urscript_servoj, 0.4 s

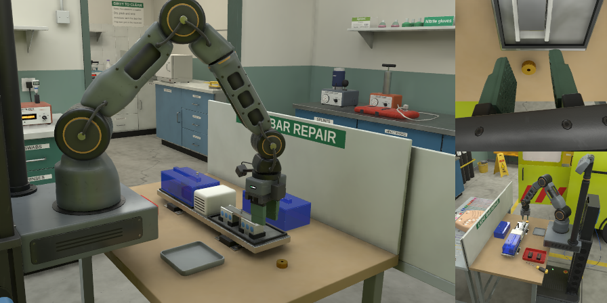R joints 24 35 114 0 31 -125, 437 -169 101, 0 0 -100, 98 19 0, 38. Torso joints 581. Base. Camera -241 -951 513, 57 79 -23, 81 -58 2
servoj([0.4237, 0.6153, 1.9896, 0.0037, 0.5369, -2.1844])
rq_move(153)
set_torso([0.581])
set_base([0.000, 0.000, 0.0000])

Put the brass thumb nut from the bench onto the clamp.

servoj([0.5751, 0.8267, 1.8191, -0.0045, 0.4904, -2.4963])
set_base([0.000, 0.000, -0.0002])
